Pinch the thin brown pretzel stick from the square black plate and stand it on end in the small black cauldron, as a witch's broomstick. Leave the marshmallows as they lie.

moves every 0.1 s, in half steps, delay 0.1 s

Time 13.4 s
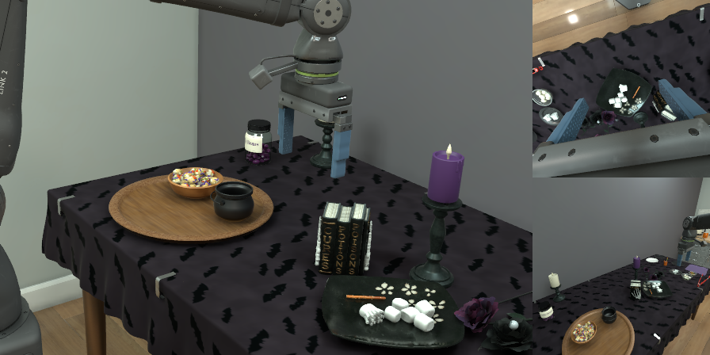C522 R518599521500600500439500579110

hold
R506508508
R515522521502504498500
R528540534504510496500
R537554544507518490460
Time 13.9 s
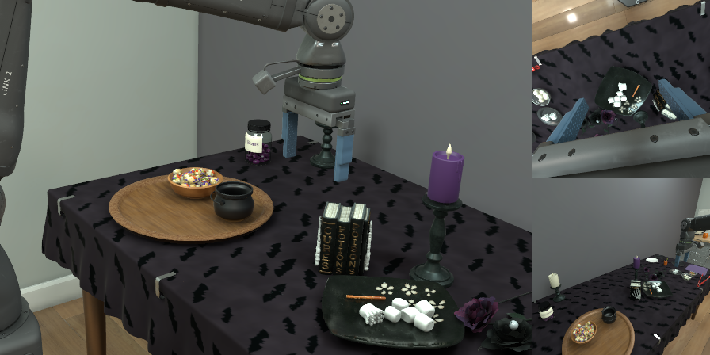C522 R521604525501600501442500581110

R543568549509524485460
R543578553509528483460
R543586551509532481461
R539588548509532479500
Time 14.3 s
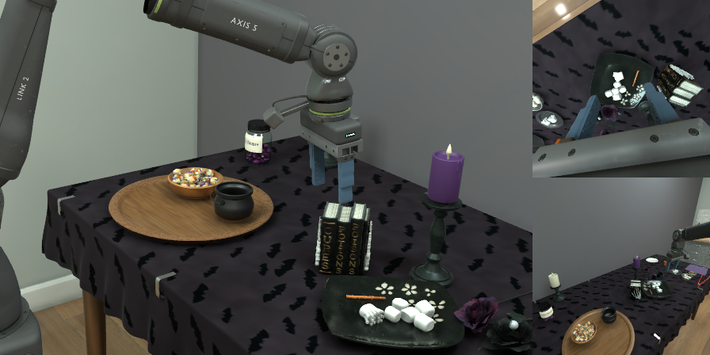C522 R531620536514599506459500591070

R537592546509532479500
R537592544507532478500
R532590538505530478500
R528590536505528480500
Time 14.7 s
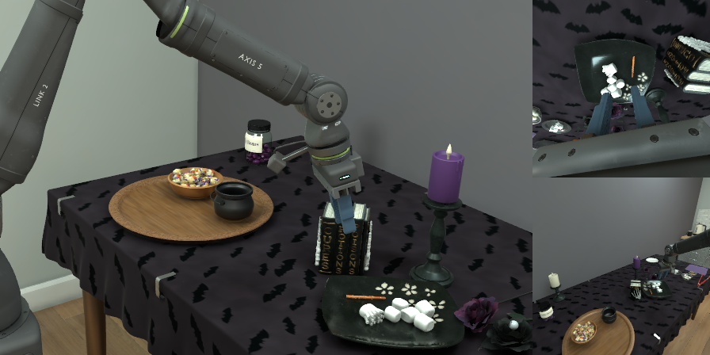C522 R538640546530595505482501598031

R524582531503526482500
R520574525501522484500
R517570521501516488500
R517568521502508494500
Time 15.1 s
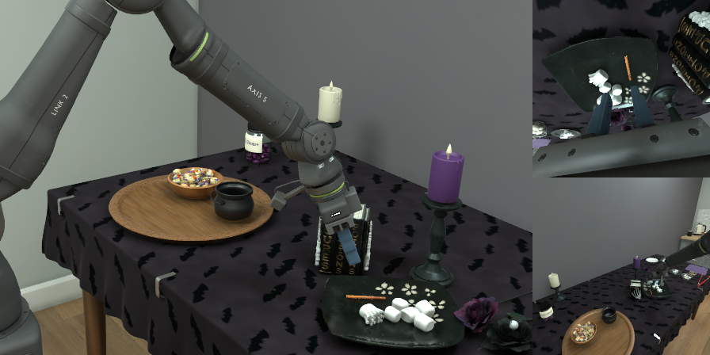C522 R543657552541591500499500600031

R513558517
R509548511
R506526508
R502512504
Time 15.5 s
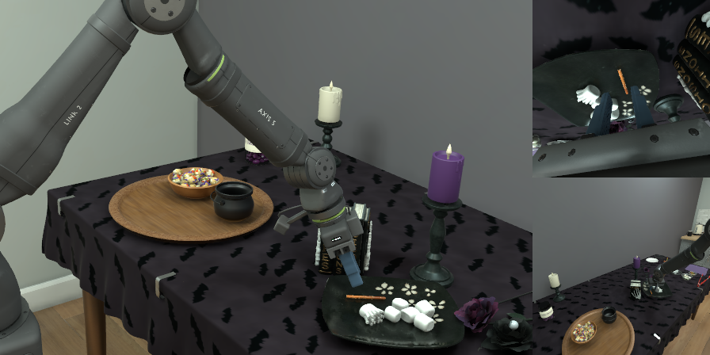C522 R545667555542591500500500600031

R500502500
hold
R500500498500500500496
R500502500
R500506502
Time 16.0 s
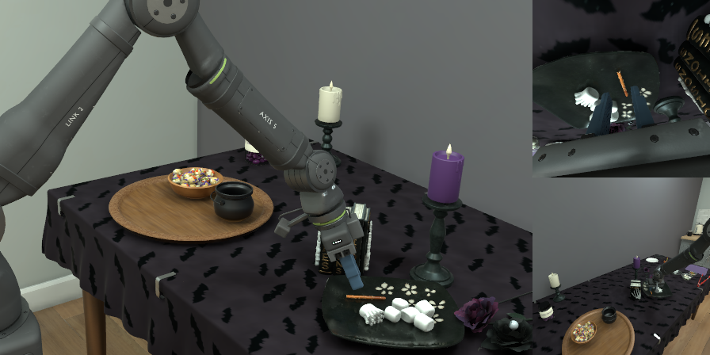C522 R545668555542591500500500600031

R500510502
R502512500
R502512500500500500496
R502512502
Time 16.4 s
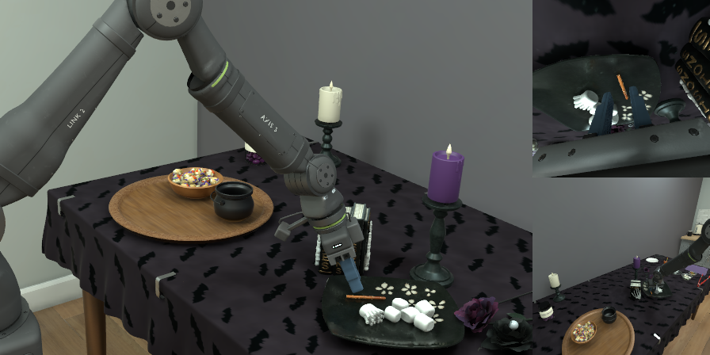C522 R546670555542591500500500600023

R500512502500500500496
R500510500
R500510500500500500496
R500512500
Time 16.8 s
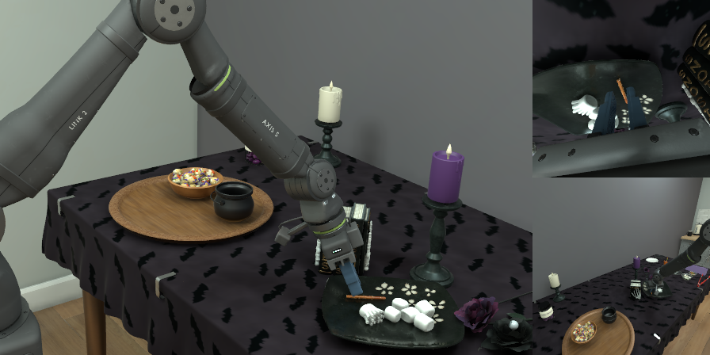C522 R546673555542591500500500600015

R500512500
R500510500
R500508500
R500508500
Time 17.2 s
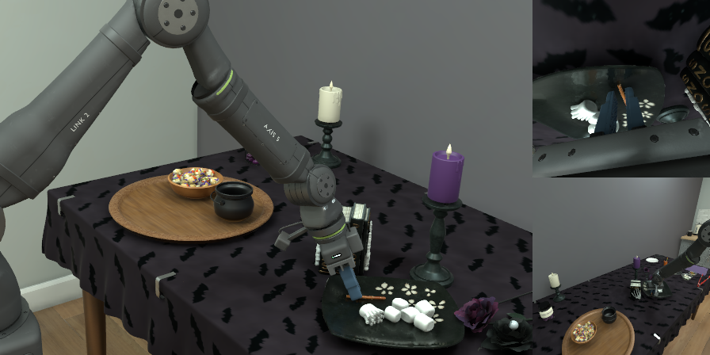C522 R546675555542591500500500600015

R500508500
R500506500
R500500500
hold
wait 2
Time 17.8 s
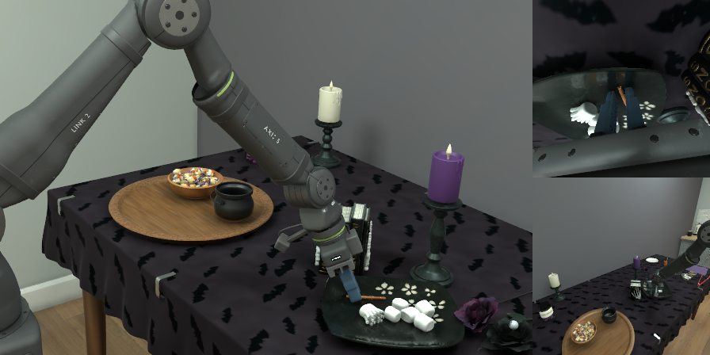C522 R546676555542591500500500600015

hold
hold
R502502500
R502504500500500500496
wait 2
R500502500500500500497
hold
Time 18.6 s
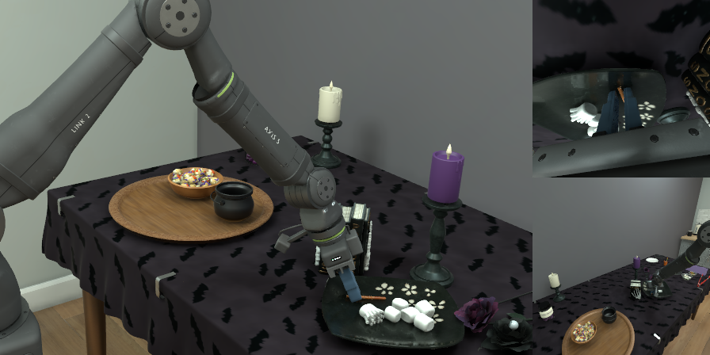C522 R546676555542591500500500600005

R500502500500500500497
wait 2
R500500502500500500506
R500494502
R500482500
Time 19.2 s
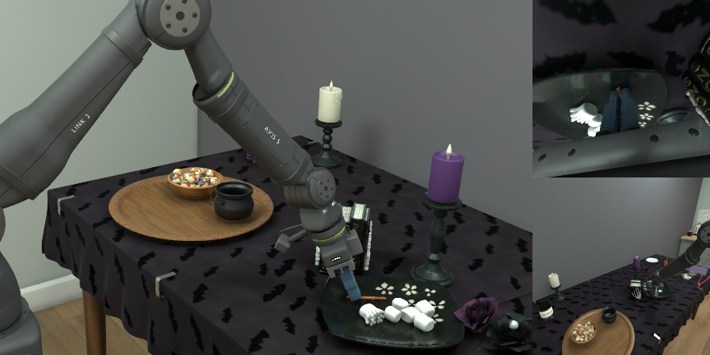C522 R546676555542591500500500600005

R500466500
R500458500
R500470500
hold
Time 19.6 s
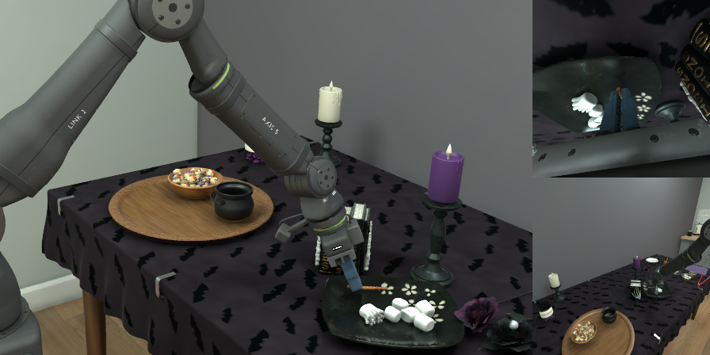C522 R546668555542591501500500600005

hold
hold
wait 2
R490484493
R477464487500502502500
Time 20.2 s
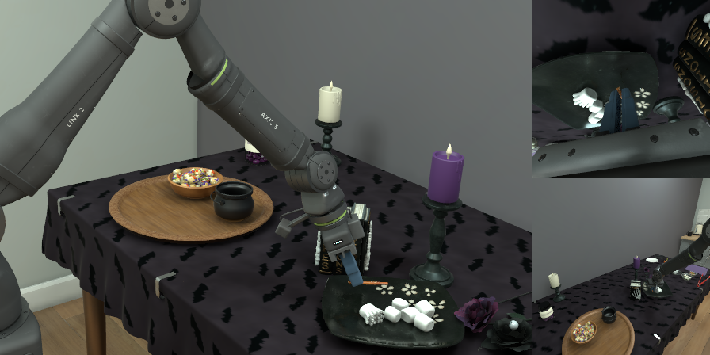C522 R545667555542591500500500600005

R465444484499504510500
R457434487499506520500
R448428495502510528500
R444426507502514532500
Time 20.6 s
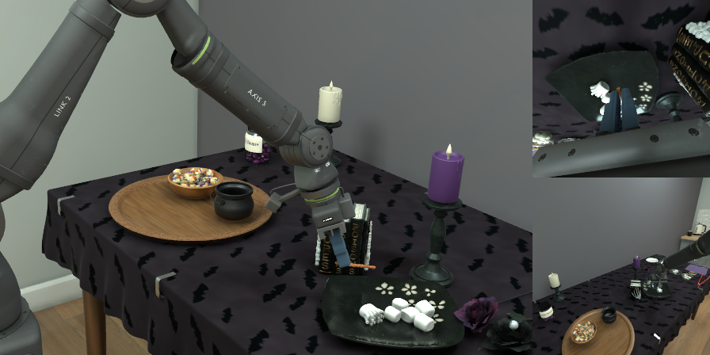C522 R536653552530595499505500600005

R443430525502514534500
R444436541502514536500
R447446555504514536500
R452456567506514536500
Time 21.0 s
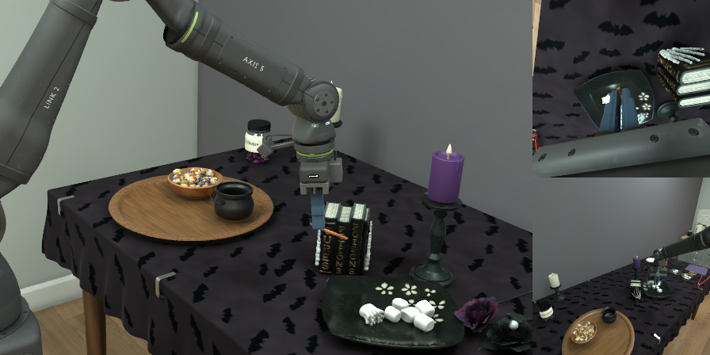C522 R524639560506600499515500599005

R455464579506514536500
R459474585508514534500
R461482590508514534500
R465488592510514533500
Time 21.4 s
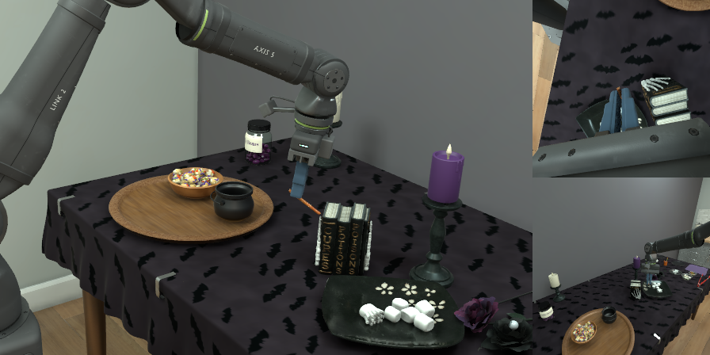C522 R515633578481598505526500597005

R472494594512514535500
R476498594512512533500
R476504598512514533500
R478508596512514531500
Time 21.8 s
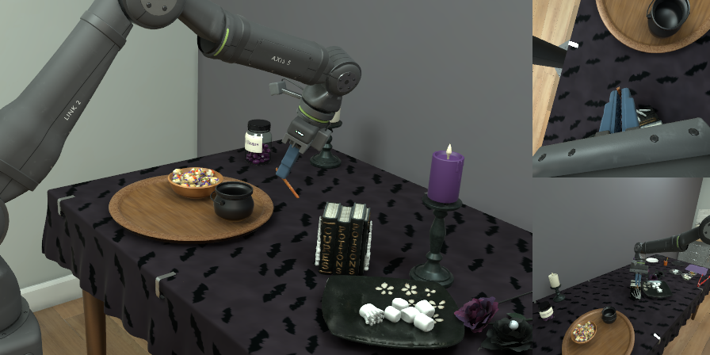C522 R509632598458589516535500594005

R482514593514514531500
R485516591514514529500
R489516583511510521500
R490516571509508513500
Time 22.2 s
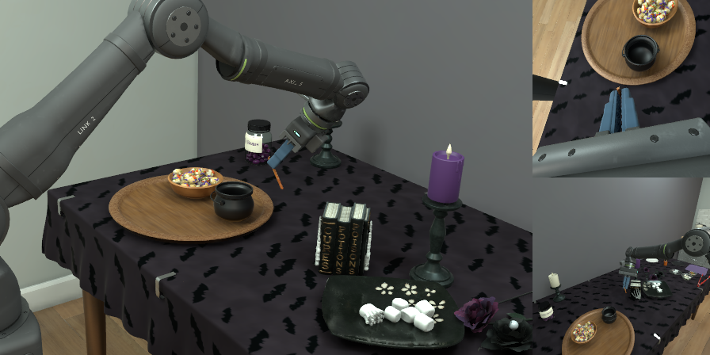C522 R505635618443577527543500590005

R493514553504506508500
R496512540502502504500
R499506524
R500502506
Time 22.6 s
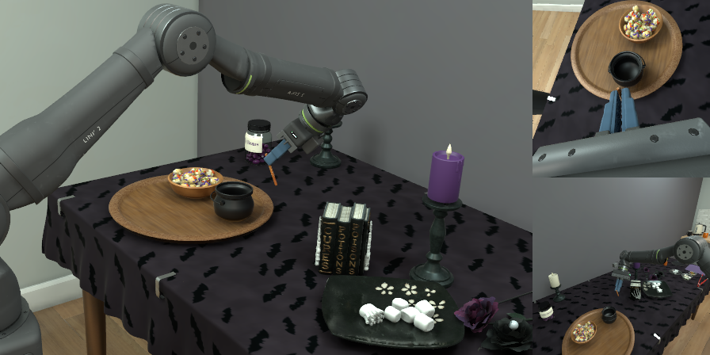C522 R504637627440574530545500589005

hold
hold
R481500511502500504500
R459500524504500508500
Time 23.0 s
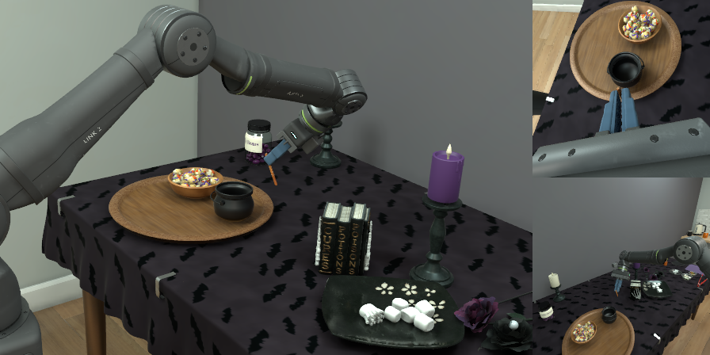C522 R503637628440574531545500589005

R440502540507500512500
R429506544509500517500
R430524542509500519500
R442542536507500518500
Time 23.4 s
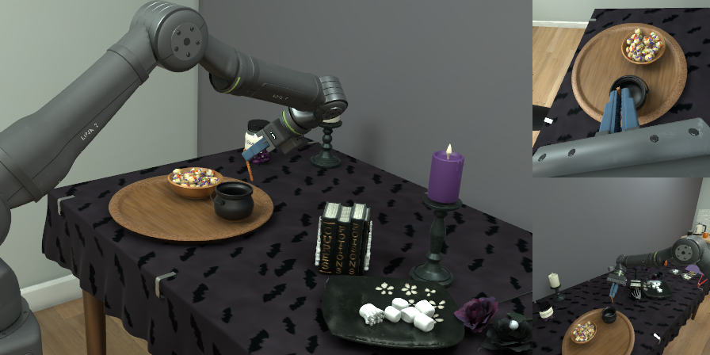C522 R489640636432564535545500589005

R461554524505500510500
R475558516502500504500
R485558509
R492552504
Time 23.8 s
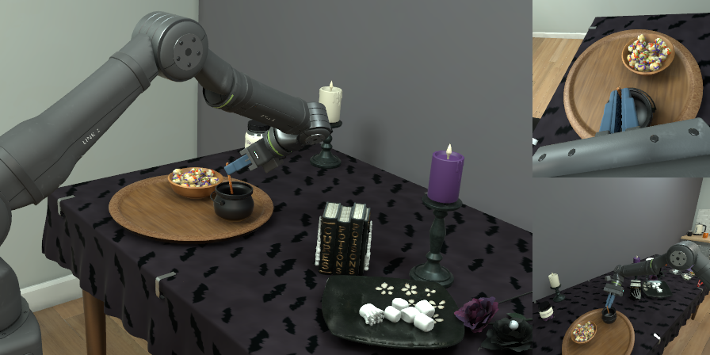C522 R482652641429560536545500589005

R496540502
R496534502
R498526502
R498520500
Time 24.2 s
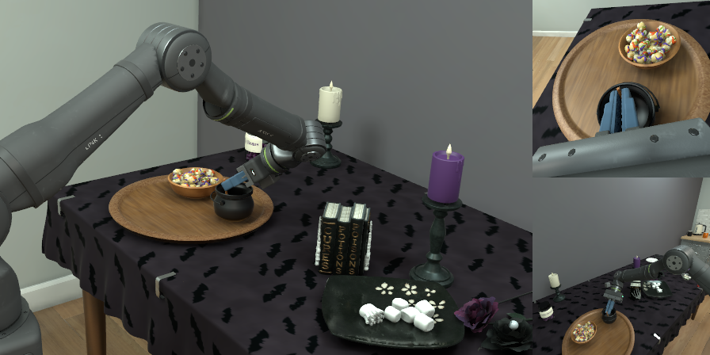C522 R481660641429560536545500589005

hold
R500504500
hold
hold
R500498500500500500510
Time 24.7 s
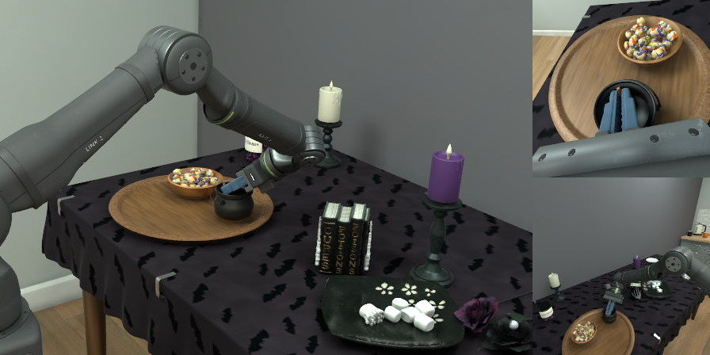C522 R481661641429560536545500589005

hold
R500500500
hold
hold
hold
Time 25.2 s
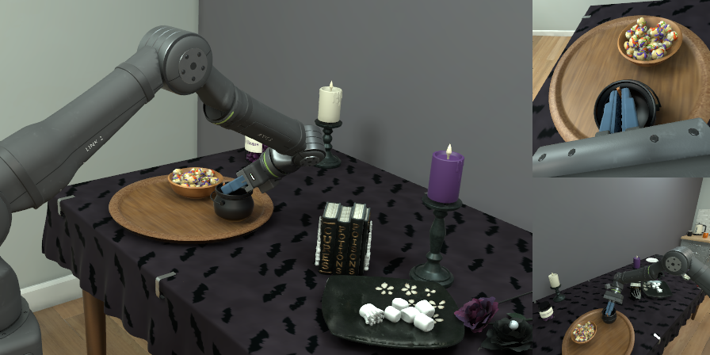C522 R481661641429560536545500589007

hold
hold
hold
R506494498
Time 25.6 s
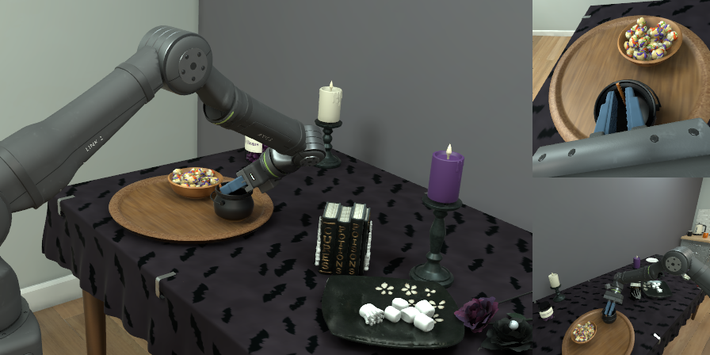C522 R481661641429560536545500589015

R510486495
R517472491
R521460489
R527440486
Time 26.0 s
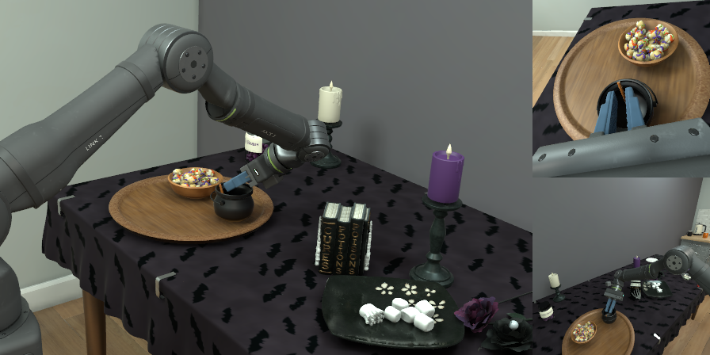C522 R485655639429560536545500589015

R529422486500500500540
R529412484500500500540
R529410484500500500540
R523428489500500500540
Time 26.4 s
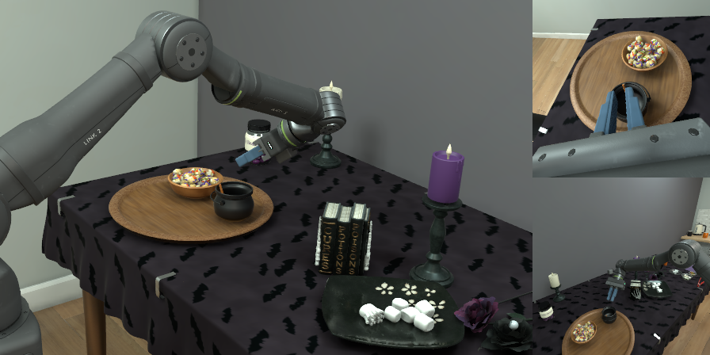C522 R491637636429560536546500589033

R515446491500500500540
R508470496500500500540
R502492500500500500540
R500500500500500502540
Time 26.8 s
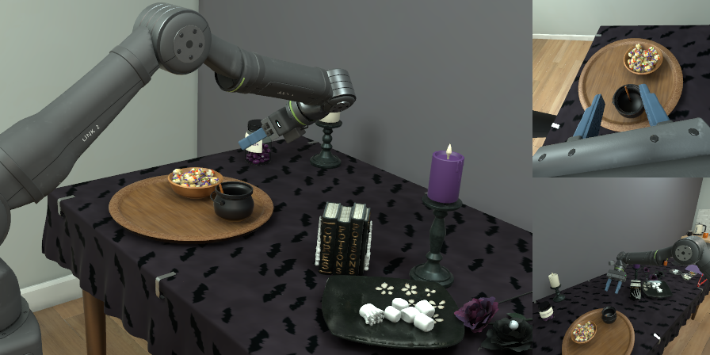C522 R493630635429561536546500589055

R500500500500500502540
R502500500500500500535
R500500500
hold
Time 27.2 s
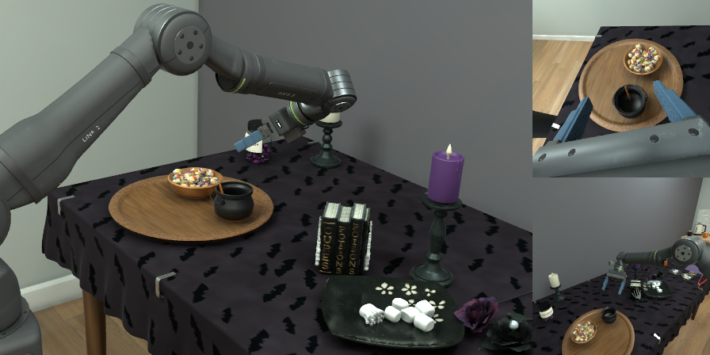C522 R493630635429560536546500589104

hold
hold
hold
hold
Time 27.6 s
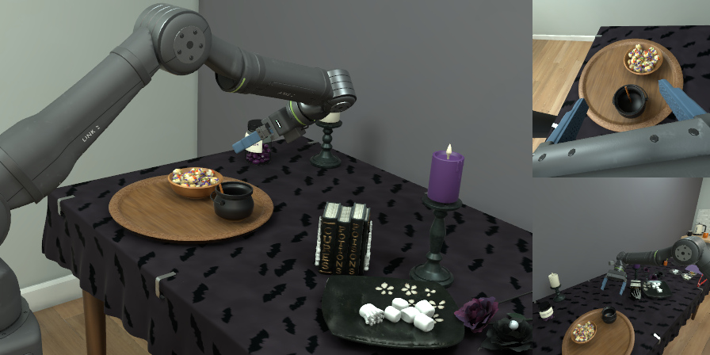C522 R493630635429560536546500589110

hold
hold
hold
hold
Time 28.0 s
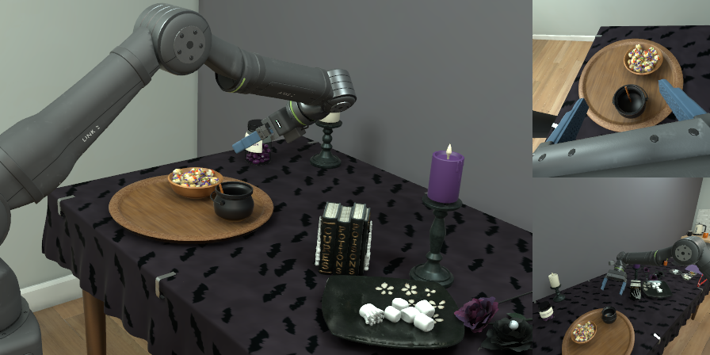C522 R493630635429560536546500589110

done
